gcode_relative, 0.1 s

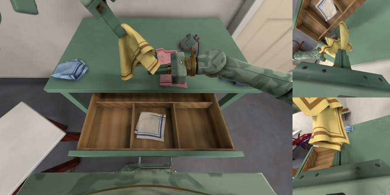R 509 -19 874, 8 97 -23, 100 -8 0, 2. L 483 67 1037, 24 -36 -90, 82 57 -1, 2. Base. Head 0 60. Camera 212 0 1187, 50 0 -87, 0 -100 0

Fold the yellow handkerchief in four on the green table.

T1 G91 G1 X0.7 Y-7.9 Z11.6 A-0.5 B-0.1 C2.2 S0.2
T2 G91 G1 X-0.1 Y5.2 Z-2.5 A-0.5 B0.0 C-0.5 S0.0
